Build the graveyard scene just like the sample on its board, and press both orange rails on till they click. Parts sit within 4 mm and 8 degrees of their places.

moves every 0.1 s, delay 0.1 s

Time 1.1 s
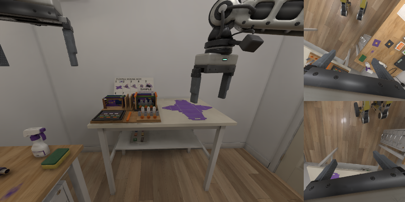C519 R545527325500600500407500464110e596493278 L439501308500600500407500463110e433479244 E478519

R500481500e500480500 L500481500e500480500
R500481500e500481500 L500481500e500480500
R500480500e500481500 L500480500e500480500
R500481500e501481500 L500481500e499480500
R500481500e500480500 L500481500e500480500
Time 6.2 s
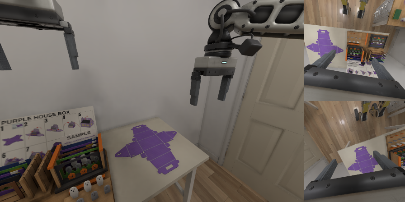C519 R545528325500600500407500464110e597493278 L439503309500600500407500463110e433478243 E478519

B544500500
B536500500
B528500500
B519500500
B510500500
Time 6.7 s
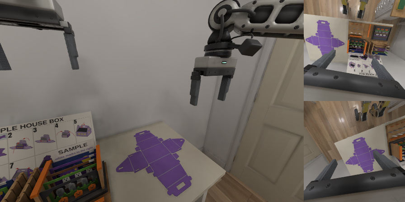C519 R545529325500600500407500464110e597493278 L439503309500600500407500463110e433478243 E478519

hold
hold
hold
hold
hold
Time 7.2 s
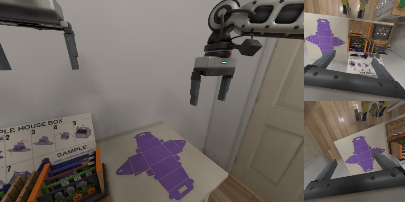C519 R545528325500600500407500464110e597493279 L439503309500600500407500463110e433478243 E478519

E507503
E528511
E558523
E591537
E619548
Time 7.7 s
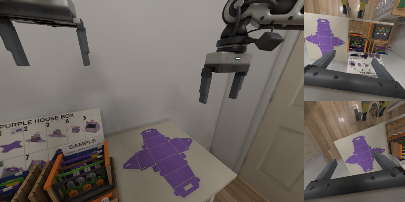C521 R555527320500600500404500473110e602492268 L448502314500600500404500473110e435477250 E484521

E637555
E644558
E637555
E619548
E591536
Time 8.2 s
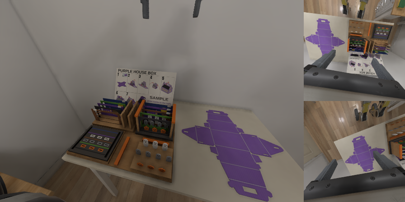C538 R603521262500600500409500542110e605485193 L518495327500600500409500542110e466470287 E524538

E556522
hold
hold
hold
hold
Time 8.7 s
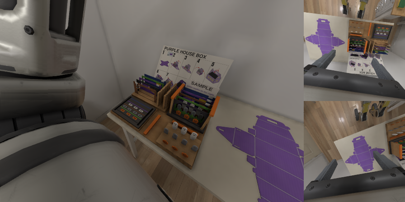C545 R609518229500600500427500569110e589482162 L549492317500600500427500569110e487467296 E543545

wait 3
L500501500
L500505501499498501500
L499511503498495503500
L498518504498492505500e500506512
L498524505497490506500e499508517
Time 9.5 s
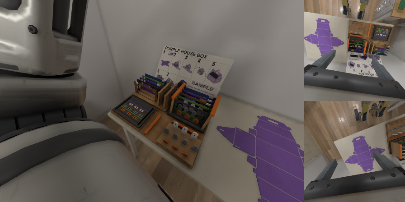C545 R609518228500600500428500569110e588482162 L549495318498600499425499566110e487468297 E543545

L497529505497488507500e499509518
L496534504497487508500e498511520
L494538503498485509500e498514523
L492540502499484509500e497517525
L491541500500483509500e496519526
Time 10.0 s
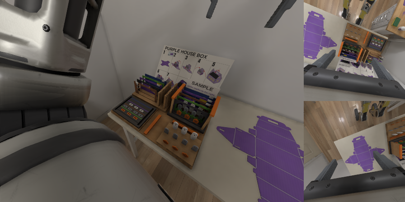C545 R609518228500600500428500569110e588482162 L547512320485599492412490547110e487474307 E543545

L490542499501482509500e496521527
L489543497503482509500e495524528
L487542496504482508500e493526528
L486540494505481506500e491527526
L486537493507480504500e489529525
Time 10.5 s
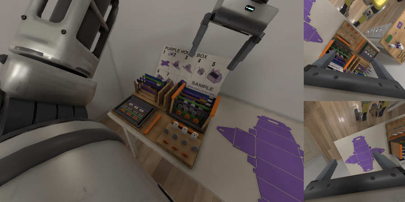C545 R609518228500600500428500569110e588482162 L541535319472595488405474515110e484486322 E543545

L487534493508480502500e487531524
L487531493508480500500e487530521
L487529493508480498500e485530519
L488526493508479497500e484530517
L489522493507479495500e484528514
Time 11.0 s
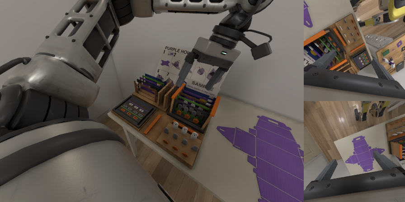C545 R609518228500600500428500569110e588482162 L534554315474596492407473475110e477502335 E543545

L490519494506479494500e483526511
L491516494506479494500e484524509
L491513495505481494500e485522507
L493510496505482493500e484519506
L494509497504484493500e486516504
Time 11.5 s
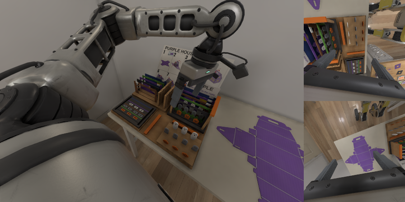C545 R609518228500600500428500569110e588482162 L528564312487599496422487439110e468516341 E543545

L495507497503486494500e488514503
L495505498502488495500e489512502
L497503499501491496500e492508501
L498502499501494498500
L499502499501497499500
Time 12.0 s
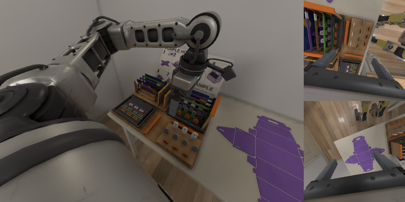C545 R609518228500600500428500569110e589482162 L525567311499600500439499421110e462523342 E543545

hold
hold
hold
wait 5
L500505501500500500460
L501513502500500500460
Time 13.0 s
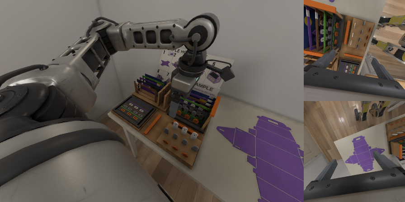C545 R609518228500600500428500569110e588482162 L525568311500600500441500419110e461524342 E543545

L503524503500500500460
L504534505500500500460
L505542506499500500460
L506545506500500500482
L505541505
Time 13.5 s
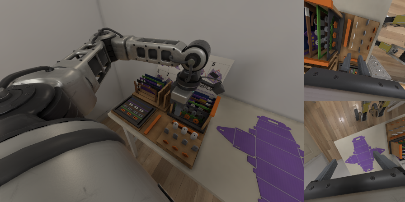C545 R609518228500600500428500569110e589482162 L527583313500600500441499419021e461531343 E543545

L504533504500501499500
L502523503
L500515501
L500507500
L500502500
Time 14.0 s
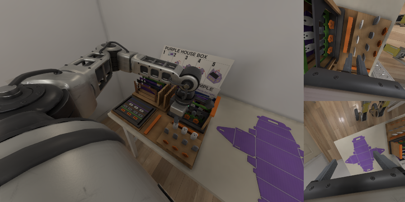C545 R609518228500600500428500569110e589482162 L529599314500600500440500420014e462538342 E543545

hold
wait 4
L500503500
L500508500
L500514500
L500517500
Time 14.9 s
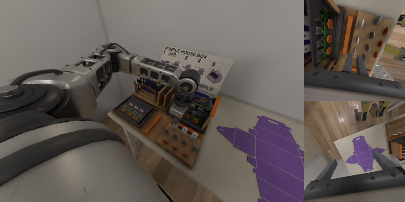C545 R609518228500600500428500569110e589482162 L529601314500600500440500420014e462539342 E543545

L500515500
L500510500
L500505500
hold
hold
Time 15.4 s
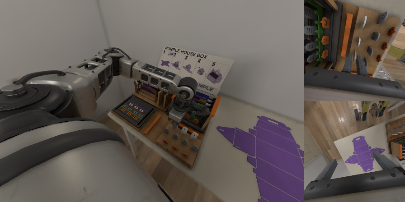C545 R609518228500600500428500569110e589482162 L529608314500600500440500420014e462543342 E543545

L500500499500500500486
hold
L500500500
hold
L500499500
L500494500
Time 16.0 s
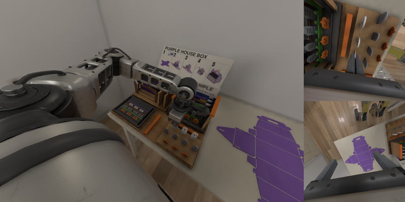C545 R609518228500600500428500569110e589482162 L529608314500600500440500420002e462543342 E543545

L500487500
L499480501
L497477503
L487482510499499501500
L475491517
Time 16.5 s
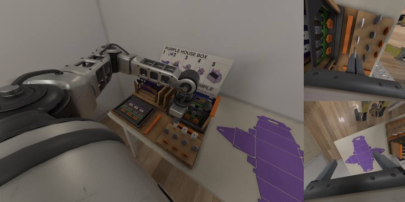C545 R609518228500600500428500569110e588482162 L528600315500600500440500420002e461539342 E543545

L465496524499500501500
L459499528498500502500
L456501530498500502500
L456501530498500502500
L457501530498500502500
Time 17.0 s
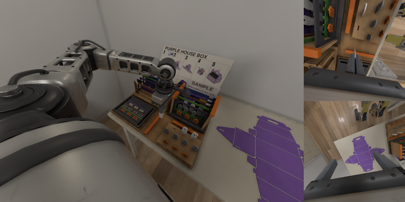C545 R609518228500600500428500569110e589482162 L509597328498600497441496419002e439536339 E543545

L457501530498500502500
L457501530498500502500
L457500530498500502500
L457500530498500502500
L458501529
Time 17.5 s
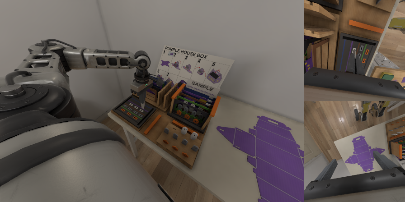C545 R609518228500600500428500569110e589482162 L485597345495600492441491420002e419534330 E543545

L465504524499500501500
L475508518499500501500
L486511510
L494512504500500501500
L498508501
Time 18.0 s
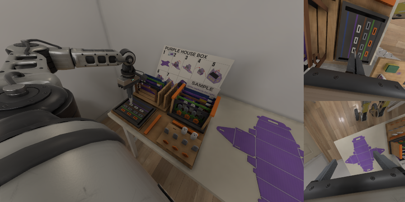C545 R609518228500600500428500569110e589482162 L469601356493599490441488420002e412533325 E543545

hold
hold
hold
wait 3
L501503500500501500500
L501505500
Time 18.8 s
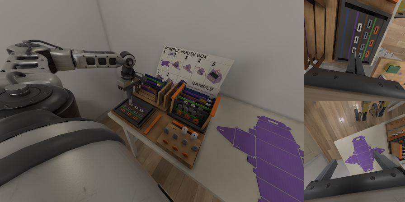C545 R609518228500600500428500569110e589482162 L468603357493599490441488420002e412533325 E543545

L501504501
L501501502
L502501502
L502501502
L501502501501500499500
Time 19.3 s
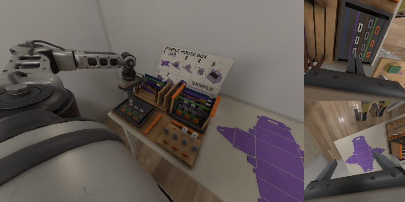C545 R609518228500600500428500569110e589482162 L469604357492599490441487420002e413533326 E543545

L500502500503500498500
L498504498507500495500
L497506496509500493500
L498504497506500495500
L499501498
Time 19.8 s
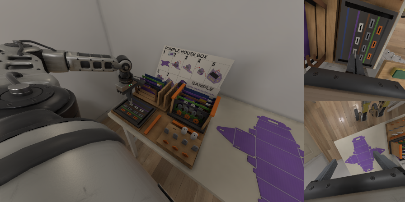C545 R609518228500600500428500569110e589482162 L468606356500600500440500420002e409532322 E543545

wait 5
L499500499
hold
hold
hold
L500500499499500500512
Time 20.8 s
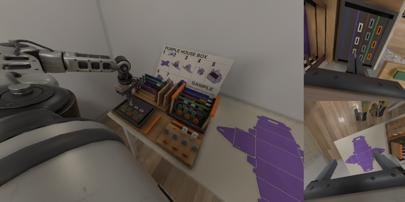C545 R609518228500600500428500569110e588482162 L468606356501600500440501420002e408532320 E543545

hold
L500500500
hold
L500497500
L500490500
